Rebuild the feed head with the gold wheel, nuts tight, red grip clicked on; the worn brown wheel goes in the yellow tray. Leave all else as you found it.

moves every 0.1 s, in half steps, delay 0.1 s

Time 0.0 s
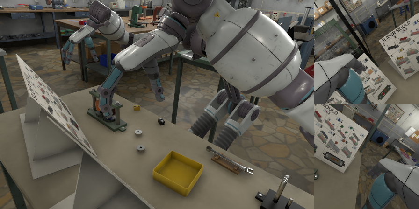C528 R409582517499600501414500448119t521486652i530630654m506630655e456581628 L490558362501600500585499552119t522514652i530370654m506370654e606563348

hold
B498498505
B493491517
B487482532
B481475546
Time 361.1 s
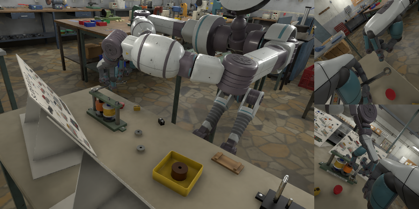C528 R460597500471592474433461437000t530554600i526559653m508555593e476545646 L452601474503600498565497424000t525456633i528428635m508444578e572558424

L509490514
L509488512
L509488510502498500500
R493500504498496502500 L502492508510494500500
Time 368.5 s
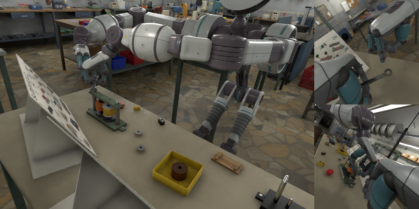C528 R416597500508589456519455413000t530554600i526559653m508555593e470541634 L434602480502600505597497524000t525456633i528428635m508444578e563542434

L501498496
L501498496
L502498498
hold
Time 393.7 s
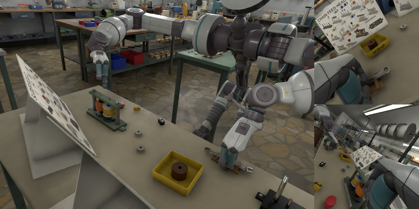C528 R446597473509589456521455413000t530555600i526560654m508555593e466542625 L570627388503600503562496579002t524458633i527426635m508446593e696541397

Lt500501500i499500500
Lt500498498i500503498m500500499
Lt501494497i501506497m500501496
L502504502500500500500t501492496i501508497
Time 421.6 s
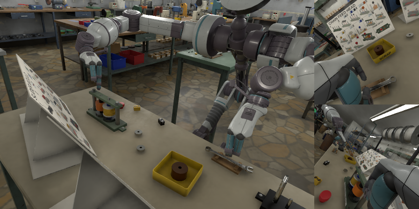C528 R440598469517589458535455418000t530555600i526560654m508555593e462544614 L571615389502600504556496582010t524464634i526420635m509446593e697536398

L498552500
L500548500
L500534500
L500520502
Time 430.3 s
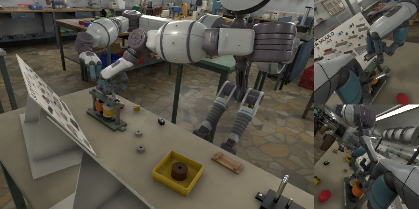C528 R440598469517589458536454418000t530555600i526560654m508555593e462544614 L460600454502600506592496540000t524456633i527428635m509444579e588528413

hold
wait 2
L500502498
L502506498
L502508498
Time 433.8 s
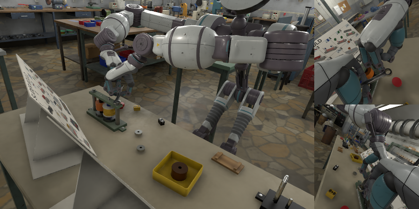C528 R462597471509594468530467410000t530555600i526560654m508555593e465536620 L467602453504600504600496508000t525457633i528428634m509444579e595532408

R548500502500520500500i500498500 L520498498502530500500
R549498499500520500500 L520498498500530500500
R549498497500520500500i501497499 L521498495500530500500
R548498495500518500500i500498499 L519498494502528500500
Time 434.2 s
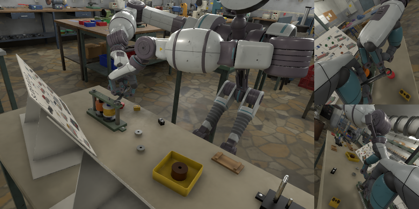C528 R470597471504594467516466407000t530555600i526560654m508555593e467530623 L471602453505600503599496486000t525457633i528428634m509444579e599536405

R541498493500516500500 L515498495502524500500
R534498496500512500500 L513498495502518500500
R533500499502508500500i500499500e509460486 L511498495500516500500
R534500496502508500500e495522505 L511498495500516500500
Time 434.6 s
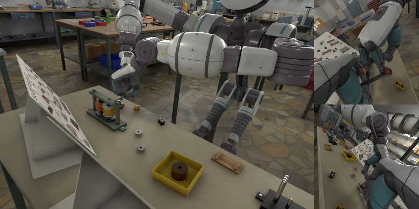C528 R476597470500594466505466406000t530554600i526560654m508555593e470513619 L474602452505600503595496470000t525457633i528429634m509444579e602540403

R537502492500514500500 L513498495500522500500e503510497
R542498486500518500500 L515496493500528500500
R543496482500520500500 L516496490502530500500
R547498479500520500500i500498499 L518498488502530500500
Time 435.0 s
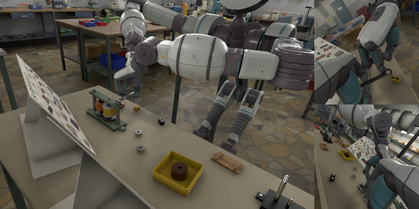C528 R482597468496594467493467406000t530555600i526560654m508555593e467523619 L477602450505600502587496451000t525457633i528429634m509444579e603545402

R546498477498520500500 L518498488500530500500
R544498476498520500500i501497499 L515496486500530498500
R541498474498520500500i500500501 L515498486502530498500
R541500472500520502500 L515498484502528500500
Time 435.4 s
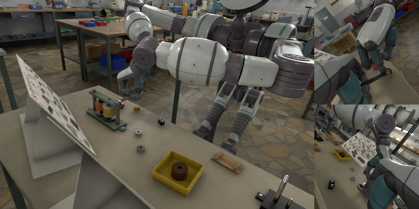C528 R488597464492594467480467408000t530555600i526559653m508555593e465526615 L479602448506600500576496435000t525457633i528429634m509444579e603549402

R538500471500518502500i500499500 L513498485500526500500e491508504
R535498472500514500500 L511498485500524498500e489502505
R528500477500510500500 L508498490500518498500
R521500483500508500500 L506498490500512500500
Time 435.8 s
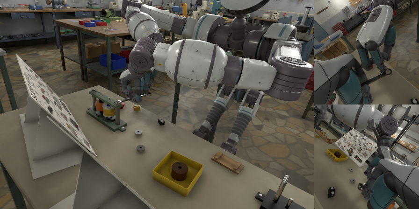C528 R493598459488594469467467412000t530554600i526558653m508555593e462526602 L482602445506600499562496421000t525457633i528429634m509444579e601552403

R517496486 L505496493500508500500
hold
hold
hold
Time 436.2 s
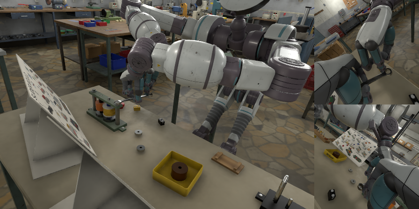C528 R494597458487594469466466412000t530554600i526557653m508555593e462525600 L482602445506600499559496419000t525457633i528429634m509444579e601552403

R515498486498504500500i500501500 L503498495500502500500
R518498481498506500500i500502501 L505498493500506500500
R519498483500504502500i499504501
hold
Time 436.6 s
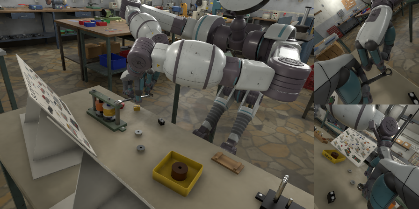C528 R495597457485594469463466414000t530555600i526556652m508555593e461524597 L482602444506600499556496418000t525457633i528429634m509444579e600553403

R513498493500500500500i499505501
Ri499506502
R510500491i499508502 Lt500491496
R513500485500502500500i499509503 L503498495502506500500
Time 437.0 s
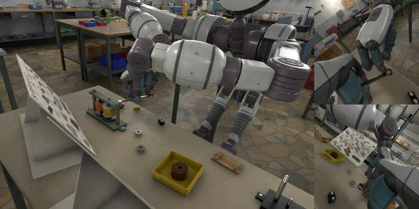C528 R495597457485594469462466414000t530555600i526557652m508555593e461524597 L482602444506600499556496418000t525457633i528429634m509444579e600553403

R516500482500506500500i499508503 L505498493502510500500
R514500482i500502501 L503500493500508500500
Ri499505502
R508498490i500503501
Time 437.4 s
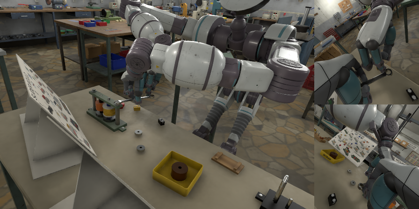C528 R496597456484594469460466415000t530555600i526557652m508555593e461524593 L483602443505600499552496415000t524457633i528429634m509444579e600554403

Ri500502501
R510498490500500500500i500501500 L502498498
R513500485500504500500i500499500 L503498495502506500500
R516500482500506500500i500499500 L503498493502510500500
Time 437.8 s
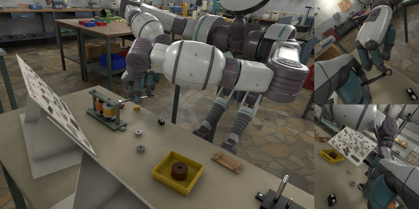C528 R497597455484594469458466416000t530555600i527556651m508555593e461523592 L483601443505600499551496414000t524457633i528429634m509444579e599554403

R514500482i500499500 L503498493500508500500
Ri501496498
L502498498i501507497
R511500493i500498499
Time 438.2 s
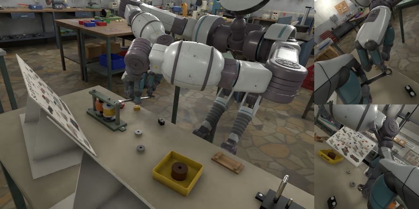C528 R497597454484594470457466417000t530555600i528550649m508555593e461523589 L483602443505600498548496412000t525457633i528429634m509444579e599554404

R508500492 L501498496
R511500487500504500500 L503498493500506500500
R514500482500506500500 L504498491500510500500
hold
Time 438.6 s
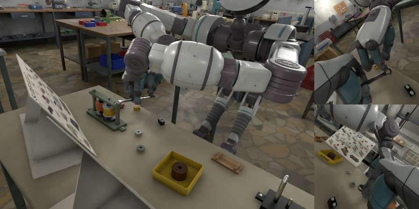C528 R498597453483594470455465418000t530555600i528550649m508555593e461522588 L483601443505600498545496411000t525456633i527428634m509444579e598554404

hold
hold
hold
R513500485500504500500 L503500493502504500500
R514500478500508500500 L503500493502506500500
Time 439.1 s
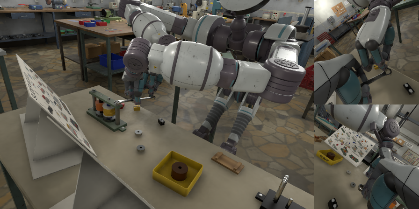C528 R498597453483594470455465418000t530555600i528550649m508555593e461522586 L483601442505600498544496410000t525456633i527428634m509444579e598555404

R514500480 L503498493500504500500
L501498496500502500500
Ri500502501
hold
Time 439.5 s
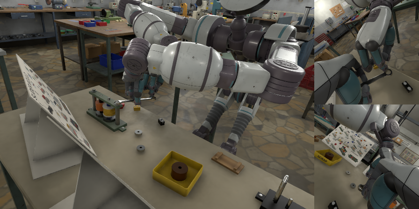C528 R499597451482594471452465420000t530554600i528549649m508555593e461521582 L484601441505600498541496409000t524457633i527428634m509444579e597555404

R510500490 Le498494502
R512500483500504500500e500500471 L501500496500506500500
R514500478500506500500e502496463 L503498493500510500500
R514504482e503498469 L503502493
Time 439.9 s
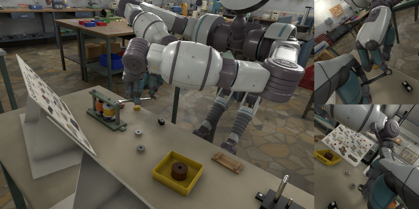C528 R499597450481594471450465421000t530554600i528549649m508555593e461521580 L484601441505600498538496408000t524457633i527429634m509444579e597555405

Re502498481
R510498490i499502501
R508498490500500500500
R509500488500502500500 L502500498500502500500
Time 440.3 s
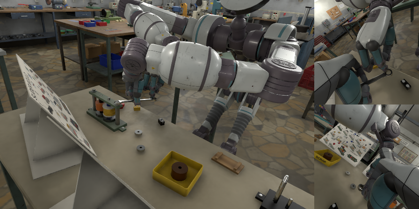C528 R500597450481594471449465421000t530554600i528550649m508555593e461521579 L484601441505600498537496407000t524457633i527428634m509444579e596555405

R511502483500504500500 L501500494500508500500
R512500479500506500500 L502500491502512500500
R512500481
L501500496500502500500
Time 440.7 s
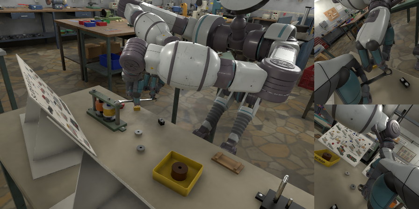C528 R500597449480594472447465422000t530554600i528549649m508555593e461520576 L484601440505600498532496405000t524456633i527428635m509444579e595555406

Ri499502501 L502500498
hold
R508500488500502500500i499502501 L501500496
R510500481500504500500i499502501 L503500493500506500500
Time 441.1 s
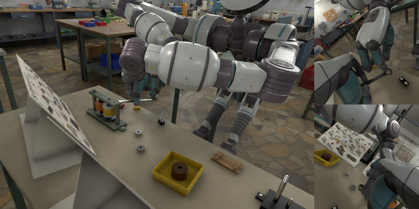C528 R500597448480594472447465423000t530554600i528550649m508555593e461520575 L484601440505600497531496405000t524457633i527428635m509444579e595555406

R511500477502506500500i499503501 L502500491500510500500e489492505
hold
R511500485500502500500
Ri499504502
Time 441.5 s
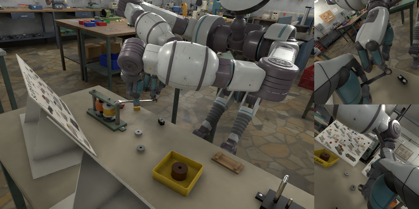C528 R501597447479594473444466424000t530554600i528549649m508555593e462519572 L484601439505600497527496404000t524456633i527428635m509444579e594554406

L501500496
R509500484500500500500
R510500479500504500500 L501500494502504500500
R513500475500506500500 L502500491502506500500
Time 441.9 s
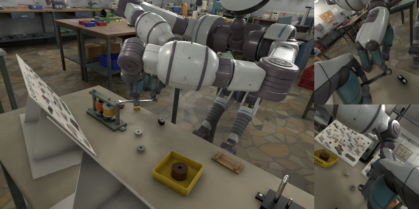C528 R501597447479594473444466425000t530554600i528549648m508555593e462519571 L484601439505600497527496404000t524456633i527428635m509444579e594554406

R513500475500504500500 L502500491500504500500
hold
hold
R512500489500498500500i499506503 L502500498500494500500
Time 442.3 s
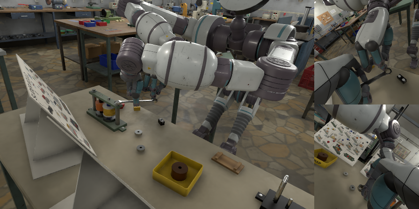C528 R501597446478594474442466426000t530554600i528548648m508555593e462519569 L484601439505600497524496403000t525456633i527428635m509444579e593555407

R509500502500496500500 L500500500502490500500
R503500522500494500500i499506503 L500500500502490500500
R497500542 L500500502500490500500
R496500546502512500500 L500500502500492500500
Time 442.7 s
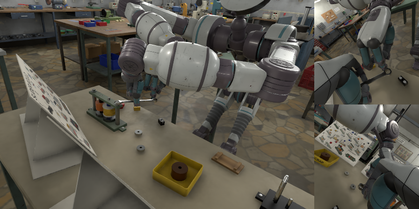C528 R501597449479594473445465424000t530555600i527554651m508555593e462519573 L484601439505600498530496405000t524455633i527427635m509444579e595555406

R501498539502528498500i499504502 L500498500500494500500
R508498525502538498500i499505502 L500500498
R508500519502540500500
R506500519502538502500e508492435
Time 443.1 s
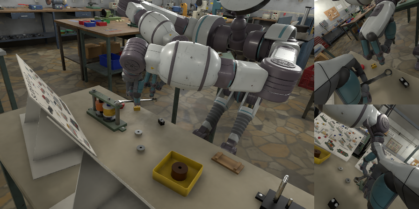C528 R501596457475594477430466437000t530554600i526560654m508555593e462518574 L484601440506600497534496406000t524455633i527427635m509444579e596554406

R506498517502534502500
R505498513502526502500
R504500507502516502500
R500500502502508500500 L500500500
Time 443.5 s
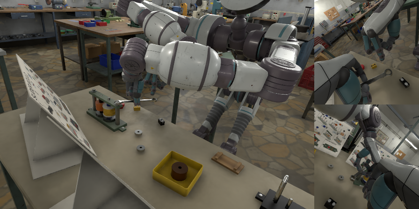C528 R502596461471594483418467453000t530554600i526560654m508555593e464517563 L484601440505600497534496406000t524455633i527428635m509444579e595554406

Lt502493497i502509495
hold
hold
L504498501
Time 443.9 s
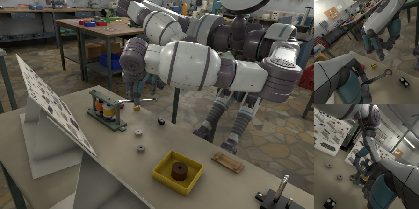C528 R502596461471594484417467454000t530554600i526560654m508555593e464517561 L484601440505600497534496406000t525455633i528428635m509444579e595554406

R500498500 L509498504
R500488500 L512498508
R497476503502498500500 L517494511
R480466511503490495500 L521482512502498498500
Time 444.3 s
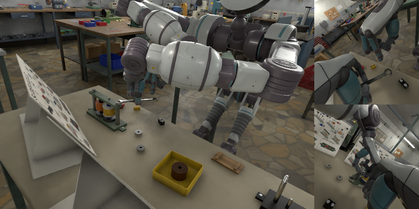C528 R502594461471595485418467454000t530554600i526559654m508555593e464515563 L486601441505600497534496406000t525455633i528429634m509444579e597554405

R459462520505480493500 L523468509501496496500t501495498i500507497
R441470528506474488500 L523452501504490491500t501498499i500504498m500501501e517470492
R431482532507470486500e493532649 L526446490505480487500t501499500i500502499m500501503
R429490532509468488500e497544642 L535462476504472491500m500501505
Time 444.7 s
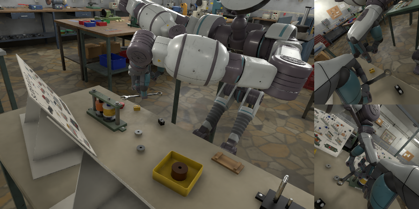C528 R493588465479597485423474441000t530554600i526559654m508555593e463515580 L491593442510600500539496408000t525455633i527429634m509444580e600551403

R431494530509466488500 L544486469503466495500
R431492528509466488500 L549494464502464500500t500497499i500503500m500501504
R431494528510466490500 L550498466500462502500t500496498i500503499m500500502e587494468
R429492531512468489500 L548498469498462502500t500495498i500504499e588490472
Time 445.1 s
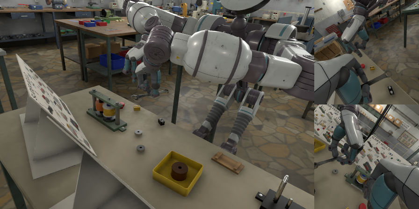C528 R477587473491599491441487420000t530554600i526559654m508555593e464524611 L502590435512599504563495423000t525456634i527430634m509446585e618547396

R431494530512468491500 L548498469498464502500t501494497i501505498m500500499e587488476
R436494527510470491500 L548498469500464502500t501493497m500500498e586484480
R446496523511474493500 L548498467500464502500t501492497i501506498
R460496515507482496500 L548498467498464502500t501492496i501506497m500500498
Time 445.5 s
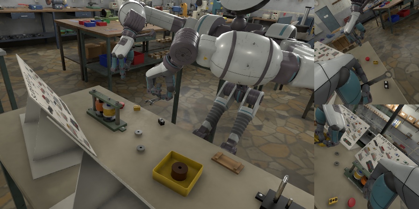C528 R465586478497600498457497410000t530554600i526559654m508555593e466527619 L510590429510599506580496440000t525456634i527430634m509445584e632545392

R475498508506490499500 L548498469498464502500t501491496i501507497m500500498
R489500505502496500500 L549498470498464502500t501490495m500499498
L548498469498464502500e573484498
R500500500500500500500 L548498469498464500500t501489494i501507497m500499498e570482501
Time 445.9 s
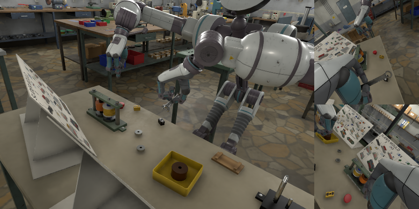C528 R460585480499600500464500407000t530554600i526559654m508555593e466528620 L521589423507600507593496464000t525456635i528431634m509445582e649543390

L546496469498464500500e568482503
L546498469498464500500e569482505
L548498469496464501500
L548498469496464501500
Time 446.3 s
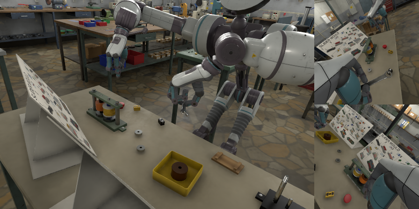C528 R460585480499600500464500407000t530554600i526559654m508555593e466528620 L531589416505600507599496490000t525456635i528432634m509444580e664539391

L546496469498464500500t501488493m500500499
L546498469498464498500
L546498469498464498500
L546498469498464498500e550488511
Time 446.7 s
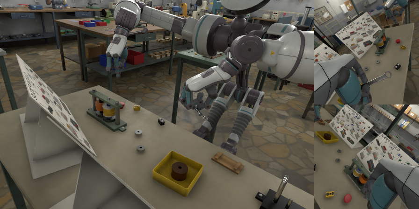C528 R460585480499600500464500407000t530554600i526559654m508555593e466528620 L541589409503600506598496517000t524456635i528432634m509444579e677538392

L549498470498464498500e546488512
L547498471496464499500
L546498469496462499500
L546500469498462498500
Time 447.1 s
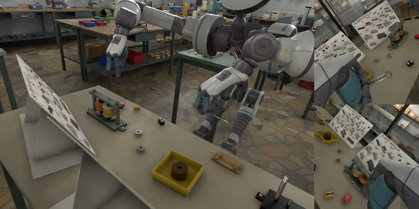C528 R460585480499600500464500407000t530554600i526559654m508555593e466528620 L552588402501600505588497547000t524456635i528432634m509444579e689537395

L547498471498464498500
L546500469497464497500
L546504469497464497500
L546514469497464497500e525498509
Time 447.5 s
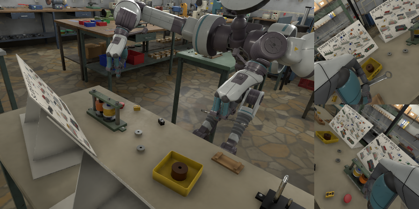C528 R460585480499600500464500407000t530554600i526559654m508555593e466528620 L562589395501600504572497569000t524456635i528432634m509444579e696538397

L545530471499466496500
L539558475499470496500
L529586481498478498500
R500500500 L516598488498488498500e502530498
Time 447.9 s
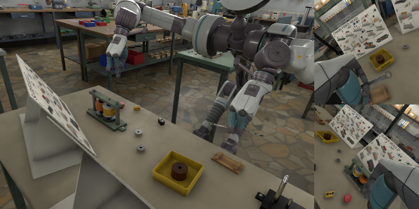C528 R460585480498600500464500407000t530554600i526559654m508555593e466528620 L570597390501600504557496582000t524456635i528432634m509444579e699540399

L505592497i501506498m500500499e495524497
L500566500
L498542502500500500500
L500518500
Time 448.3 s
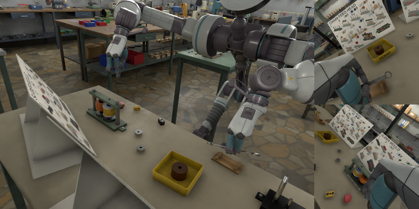C528 R460585480498600501464500407000t530554600i526559654m508555593e466528620 L571615389502600504554496584000t524456635i528432634m509444578e699546398

hold
hold
hold
L498506500t502487492i501505499
L498516502
